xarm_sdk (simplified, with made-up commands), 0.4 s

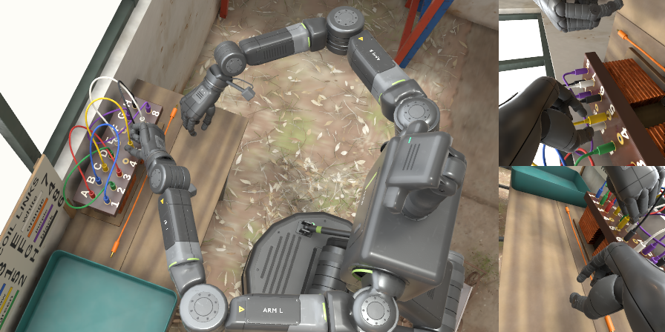R 524 -148 95, -9 23 -97, 56 82 14, 8, tips 15 30 124, 15 64 126, 7 43 74, -10 40 66, -21 39 59. L 659 -24 169, 78 2 -63, -3 100 0, 7, tips 15 -31 124, 16 -63 125, 6 -44 71, -10 -40 65, -22 -40 58. Base. Camera 341 439 1509, 1 -35 -94, -94 -32 10
right.set_servo_cartesian([524.3, -147.9, 94.7, 172.0, -11.7, 147.4])
right.set_gripper_position(72)
right.move_thumb(14.9, 30.4, 124.0)
right.move_index(15.5, 63.8, 125.7)
right.move_middle(6.6, 43.3, 73.8)
right.move_ring(-9.6, 40.5, 66.0)
right.move_little(-20.9, 38.6, 59.2)
left.set_servo_cartesian([659.4, -23.8, 169.4, -179.9, 51.0, -178.3])
left.set_gripper_position(66)
left.move_thumb(14.7, -30.9, 124.3)
left.move_index(15.6, -62.8, 125.2)
left.move_middle(6.4, -43.8, 71.0)
left.move_ring(-9.9, -40.5, 64.8)
left.move_little(-21.9, -39.8, 58.2)
base.move(0.0, 0.0, 0.0)

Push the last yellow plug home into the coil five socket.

right.set_gripper_position(74)
right.move_index(15.4, 64.8, 126.1)
right.move_middle(6.6, 43.3, 73.0)
right.move_ring(-9.7, 40.2, 65.3)
right.move_little(-20.6, 38.6, 59.1)
left.set_servo_cartesian([659.4, -24.0, 169.4, -179.8, 51.0, -178.2])
left.set_gripper_position(5)
left.move_thumb(14.8, -38.2, 124.4)
left.move_index(15.6, -55.0, 125.4)
left.move_middle(6.4, -43.7, 74.5)
left.move_ring(-9.9, -40.5, 66.2)
left.move_little(-20.9, -38.9, 60.0)
base.move(0.1, 0.0, 0.0)
